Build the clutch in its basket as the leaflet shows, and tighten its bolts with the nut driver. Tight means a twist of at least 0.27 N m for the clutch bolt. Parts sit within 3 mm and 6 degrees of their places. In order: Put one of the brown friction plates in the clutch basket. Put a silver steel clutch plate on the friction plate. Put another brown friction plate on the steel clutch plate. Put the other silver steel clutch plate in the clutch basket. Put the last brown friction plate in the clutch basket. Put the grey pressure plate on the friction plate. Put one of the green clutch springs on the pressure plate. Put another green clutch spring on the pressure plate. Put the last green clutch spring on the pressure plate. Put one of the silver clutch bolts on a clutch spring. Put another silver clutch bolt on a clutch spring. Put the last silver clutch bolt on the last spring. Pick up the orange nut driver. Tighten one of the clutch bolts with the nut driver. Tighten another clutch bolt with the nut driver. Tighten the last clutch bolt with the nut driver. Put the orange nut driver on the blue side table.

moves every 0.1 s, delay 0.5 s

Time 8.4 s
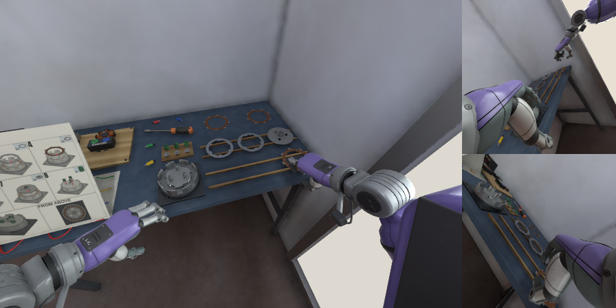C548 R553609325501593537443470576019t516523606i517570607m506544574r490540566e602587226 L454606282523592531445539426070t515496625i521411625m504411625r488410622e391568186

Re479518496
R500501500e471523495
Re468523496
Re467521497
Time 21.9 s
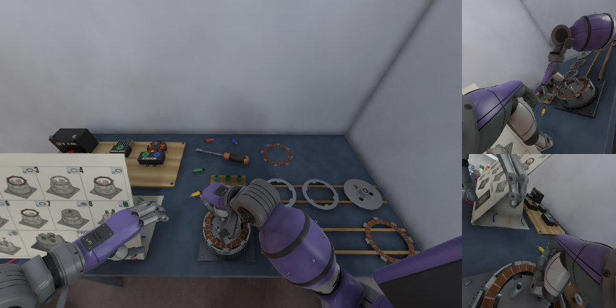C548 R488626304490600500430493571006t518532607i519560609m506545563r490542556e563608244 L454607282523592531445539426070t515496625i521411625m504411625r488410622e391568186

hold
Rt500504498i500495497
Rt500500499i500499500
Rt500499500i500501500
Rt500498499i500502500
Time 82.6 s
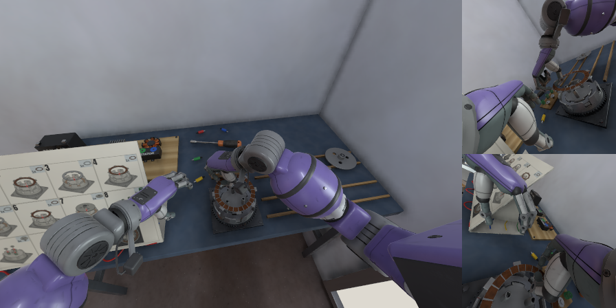C548 R492612322495600503419494558007t518531607i518560608m506545563r490543555e574595275 L466608304518592534456539419070t515496625i521411625m504411625r488410622e411596207

R500515500
R500514500
R500513500
R500508500
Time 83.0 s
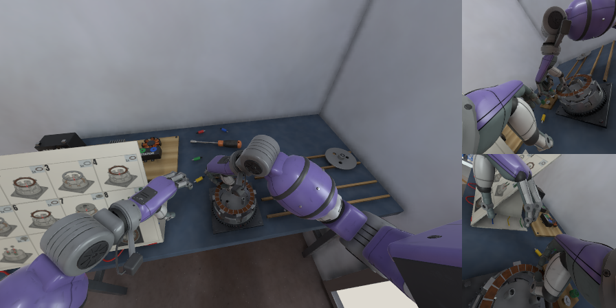C548 R492619322498600500418499557007t518531607i518560608m506545563r490543555e573596274 L466608304518592534456539419070t515496625i521411625m504411625r488410622e411596207

R500503500
hold
hold
hold
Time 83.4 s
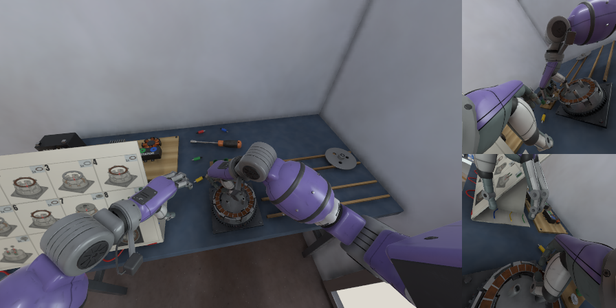C548 R492625322499600499418500557007t518531607i518560608m506545563r490543555e574597272 L466608304518592534456539419070t515496625i521411625m504411625r488410622e411596207

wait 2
Rt499502498i500497499
Rt500500499i500499500
Rt500499500i500501500
Rt500498500i500502500
Rt500497500i500503500
Rt499495500i499506500m500499505r500498504
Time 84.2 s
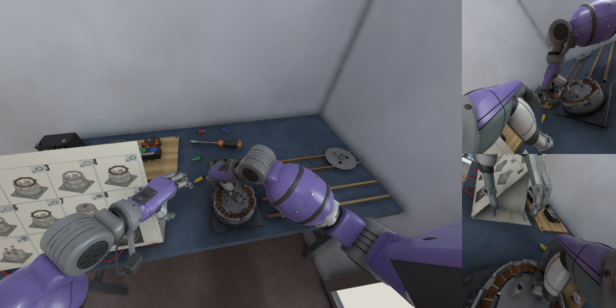C548 R492626322499600500418499557007t518531607i518560608m506545563r490543555e574597272 L466608304518592534456539419070t515496625i521411625m504411625r488410622e411596207

Rt499497500m500498507r500499505
Rm500498507r500500507
Rm500500506r500499506
Rm500501504r500499505
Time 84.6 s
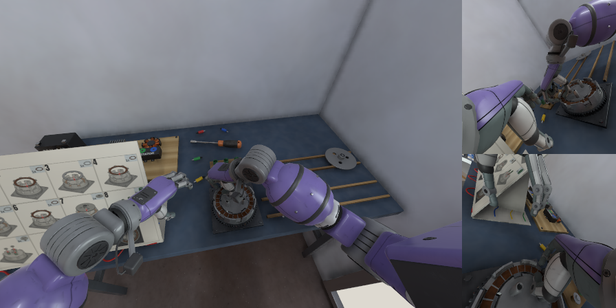C548 R492626322499600500418499557010t518529607i518562608m506545563r490543555e574597272 L466608304518592534456539419070t515496625i521411625m504411625r488410622e411596207

Rm500501503
hold
hold
R500492500
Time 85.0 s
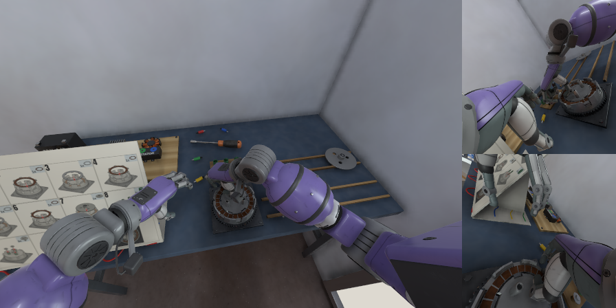C548 R492626322499600500418499557014t517526607i517567608m506543571r490541563e574597272 L466608304518592534456539419070t515496625i521411625m504411625r488410622e411596207

R500483500
R500475500
R500474500
R500476500
R500482500
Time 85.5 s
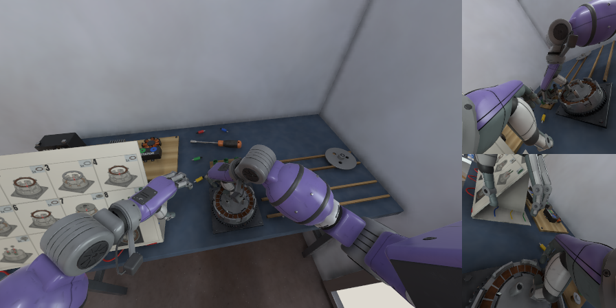C548 R492625322499600499418500557015t517526607i517567608m506544574r490541566e574597272 L466608304518592534456539419070t515496625i521411625m504411625r488410622e411596207

R500490500
hold
hold
R500500500
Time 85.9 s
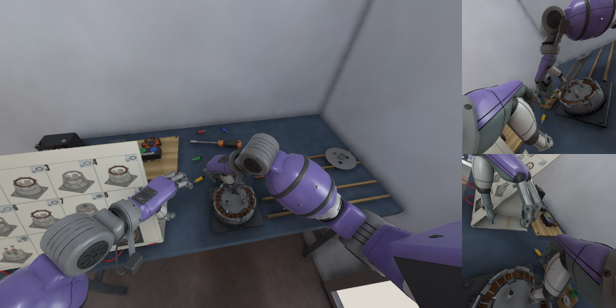C548 R492615322499600500418499557015t517526607i517567608m506544574r490541566e573595276 L466608304518592534456539419070t515496625i521411625m504411625r488410622e411596207

hold
Rt501498504i499504506
Rt501488513i498516514
Rt502475517i498529516
Rt498469511i499531507
Rt499475503i501519500
Rt497487499
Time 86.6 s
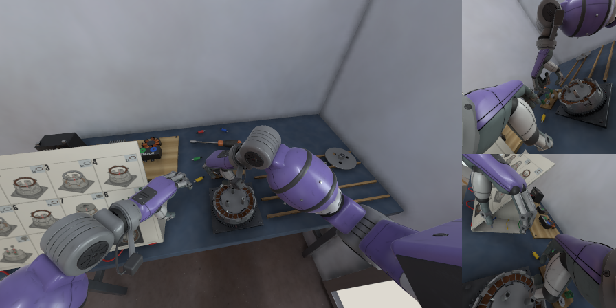C548 R492612322499600500418499557015t517526607i517568608m506544574r490541566e572594277 L466608304518592534456539419070t515496625i521411625m504411625r488410622e411596207

Rt498495499
hold
hold
hold
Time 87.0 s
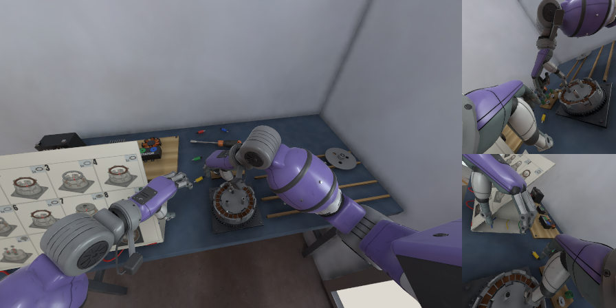C548 R492612322499600500418499557061t517496625i515601625m506544574r490541566e572594277 L466608304518592534456539419070t515496625i521411625m504411625r488410622e411596207

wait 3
R511496503502505501500t500504501i499492501
R523492507505510502500t500510502i499486502
R539492512507517503500t500514501i500484501
R550495515509523504500t500512500i500487500
R555498516510525505500i500489500
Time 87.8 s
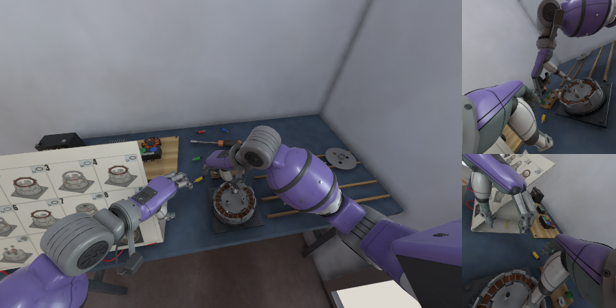C548 R492612322499600500418499557072t515488623i516605624m506544574r490541566e572594277 L466608304518592534456539419070t515496625i521411625m504411625r488410622e411596207

R557498517511526505500t500505499i500488500
R556498517511526505500t500510500i500488500
R556498518511527504500t500513500i500495500
R557498518510527504500t500511500i500497500
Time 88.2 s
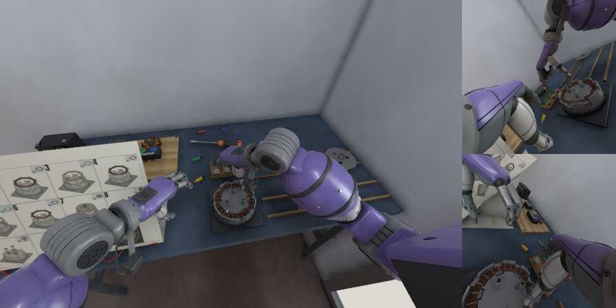C548 R506609327496599509433490573048t515503626i515587625m506544574r490541566e583594270 L466608304519592534456539419070t515496625i521411625m504411625r488410622e411596207

R557498518510527504500t499500500
R557500518509527504500t500501500i501493499m500500499r500500499
R556502518505527504500i500499500m500500501r500500501
R556504519499527505500t501505500m500500501r500500501
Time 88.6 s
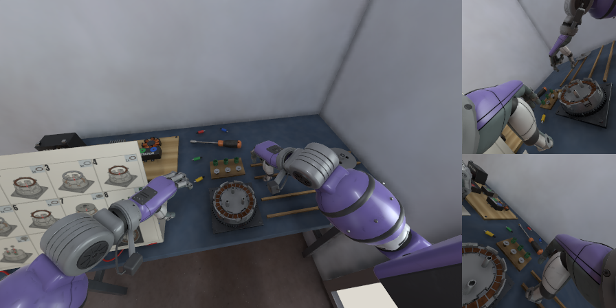C548 R529608335495596526465474590031t515513624i515574625m506544574r490541566e594593254 L466608304519592534456539419070t515496625i521411625m504411625r488410622e411596207

R557506521493527505500t500502500i499501500
R556507522490527505500t500505499i500495499m500500499r500500499
R555507522490526506500t500502500i500501500m499500500r500499500
R555507521490526506500t500503500i500498500m500500499
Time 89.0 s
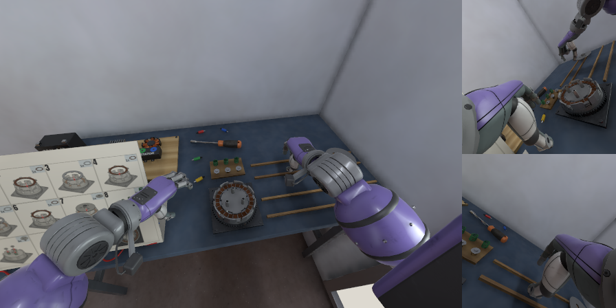C548 R552608342501593537502463593026t515516624i516570625m506544574r490541565e593595243 L466608304519592534456539419070t515496625i521411625m504411625r488410622e411596207

R556507521489527506500t500501500i500503500m500500501
R557507521489527505500
R556507521490526505500i500502500r500501500
R551509519491524505500t500499500
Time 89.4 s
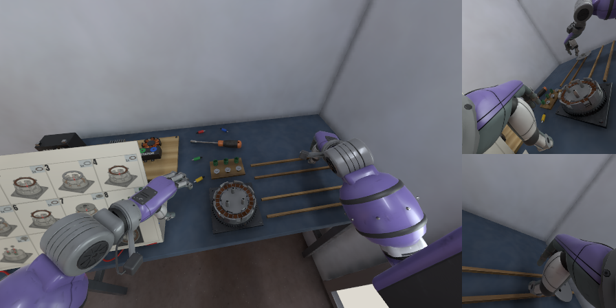C548 R576610350505597525539474589021t515521624i515570625m506543574r490540566e589597250 L466608304518592534456539419070t515496625i521411625m504411625r488410622e411596207

R545511517492521505500
R528517511494513503500
R513520505497506501500
R503515502e500500500
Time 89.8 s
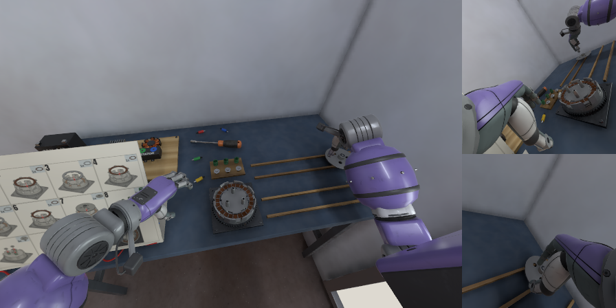C548 R600613358504600509571491570021t515522624i515572625m506543575r490540566e587593266 L466608304518592534456539419070t515496625i521411625m504411625r488410622e411596207

R500505501
hold
hold
hold
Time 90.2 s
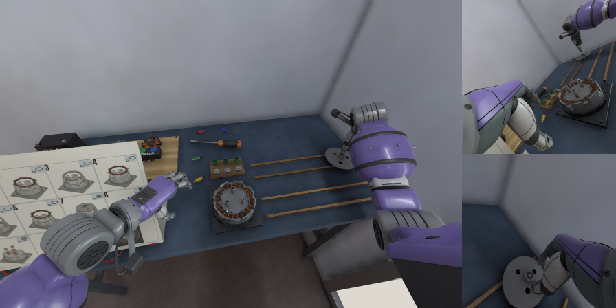C548 R612620363499600500584501554022t515521624i515573625m506543575r490541566e585589275 L466608304518592534456539419070t515496625i521411625m504411625r488410622e411596207

R500505501500498499500
R501510502500496499500
R501512502
R500511501
R500511501
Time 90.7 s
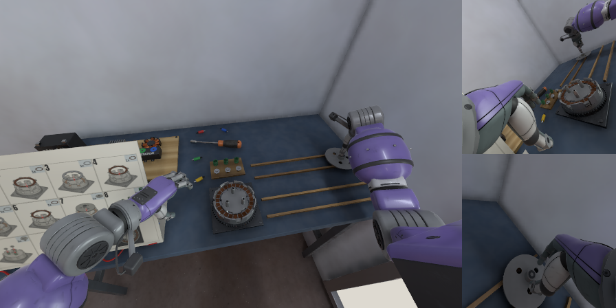C548 R613621363500600500584500554022t515521624i515573625m506543575r490541566e586588275 L466608304518592534456539419070t515496625i521411625m504411625r488410622e411596207

R500510500
hold
R500502500
hold
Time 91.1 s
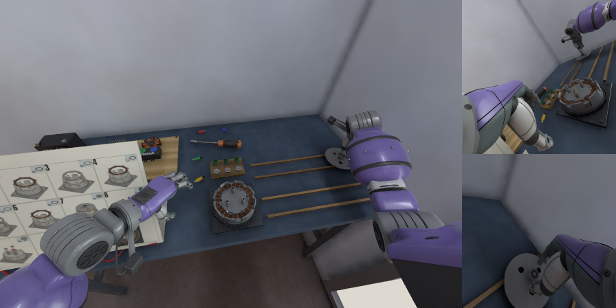C548 R613625364500600500582500557022t515521624i515573625m506543575r490541566e586589275 L466608304518592534456539419070t515496625i521411625m504411625r488410622e411596207

hold
Rt500502500i500499500
Rt500504500i500497500
Rt500504500i500497500
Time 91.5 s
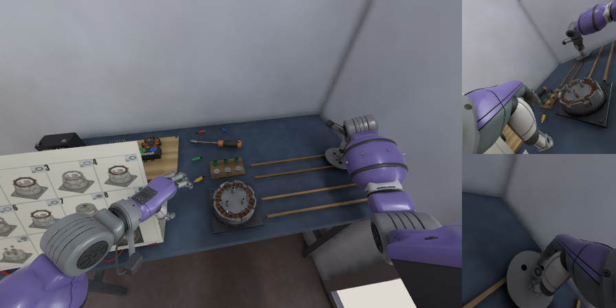C548 R613628364500600500582500557022t515521624i515573625m506543575r490541566e585590274 L466608304518592534456539419070t515496625i521411625m504411625r488410622e411596207

Rt500504500i500496500
Rt500503500
Rt500503500i500496500
Rt500503500
Rt499500500i500496500
Rt500498500i500496500
Rt500498500i500496500
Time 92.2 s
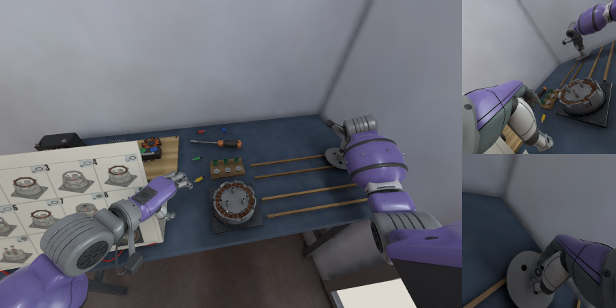C548 R613628364500600500582500557015t515526624i515569625m506543575r490541566e585589275 L466608304518592534456539419070t515496625i521411625m504411625r488410622e411596207

Rt500503500i500498500m500500499
Rt501510498i501493498m500500497r500500498
Rt501516496i502488496r500500497
Rt500511497i501490497m500500497r500500497
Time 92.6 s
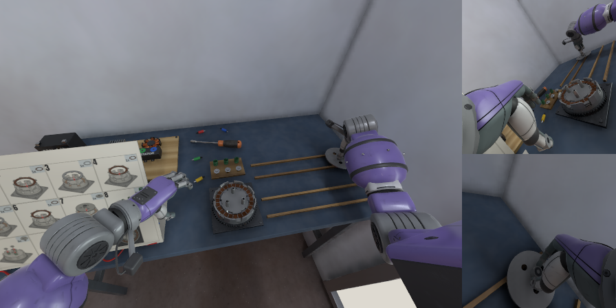C548 R613628364500600500582500557012t515527624i516565625m506543575r490541566e585589275 L466608304518592534456539419070t515496625i521411625m504411625r488410622e411596207

Rt500512497i501489496m500500497r500500497
Ri501488496m500500497r500500497
Rt501513497m500500497r500500497
Rm500500497r500500497
Rm500500497r500501497
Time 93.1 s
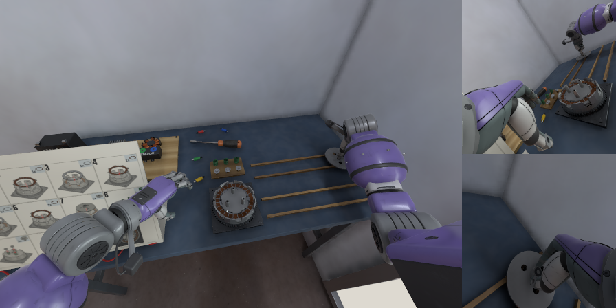C548 R613628364500600500582500557009t515529624i516563625m506544572r490541564e585590275 L466608304518592534456539419070t515496625i521411625m504411625r488410622e411596207

Rt501514496i502487496m500500497r500501497
R500496500m500500497
R499492500r500501498
R498489499t502515496m500501498
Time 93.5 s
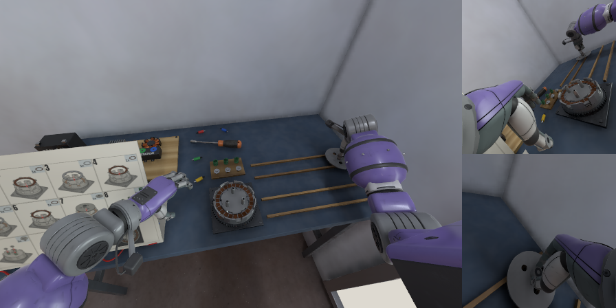C548 R613628364500600500582500557009t515529624i515562625m506544568r490541560e585589275 L466608304518592534456539419070t515496625i521411625m504411625r488410622e411596207

R495488497i503486495r500501499
R487485494t502516495i503485495
R479482490i502484494
R474480488
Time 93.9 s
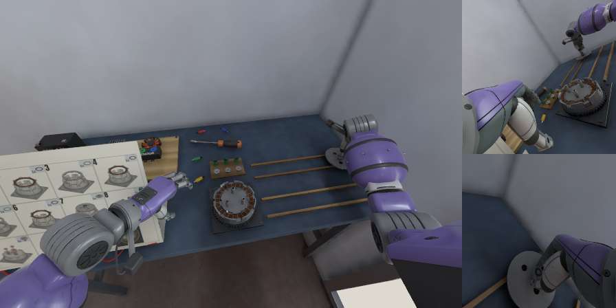C548 R613626364500600500582500557009t515529624i515562625m507544564r490542557e585589275 L466608304518592534456539419070t515496625i521411625m504411625r488410622e411596207

R473479487i502484495
R472480487
R471481487499498500500
R469484486499495500500
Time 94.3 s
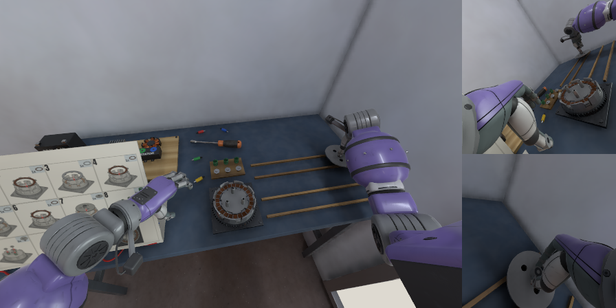C548 R608621361501600500582499557009t515530624i516562625m507545563r490543556e585590273 L466608304518592534456539419070t515496625i521411625m504411625r488410622e411596207

R467487485500492500500e499504493
R463491483500487501500
R461495482500482501500
R460499481499480501500
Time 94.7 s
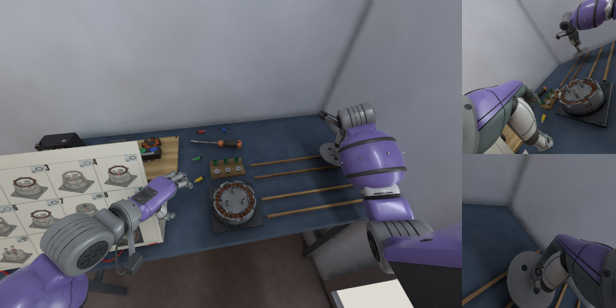C548 R596612356501600500582499558009t515530624i515563625m507545563r490543556e583593271 L466608304518592534456539419070t515496625i521411625m504411625r488410622e411596207

R461500482499479500500
R462500483500479500500
R462500483500479500500
R462501482500479501500
